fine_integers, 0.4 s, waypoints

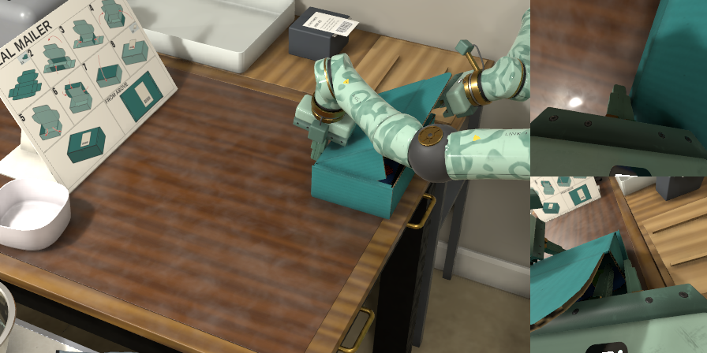R 557 -88 102, 85 4 -53, -1 -100 -9, 20. L 692 92 50, 20 -11 -97, -98 -8 -19, 0. Base. Camera 111 1336 1101, 38 -68 -63, -88 -48 -1
55671,-8782,10212,-26789,871,-14915,2025,69173,9250,4989,-22409,20910,-3460,0,0,0,0

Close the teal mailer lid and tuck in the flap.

52078,-8484,12212,-26962,886,-14782,2025,69173,9250,4389,-22379,20858,-3550,30,-8,-31,2
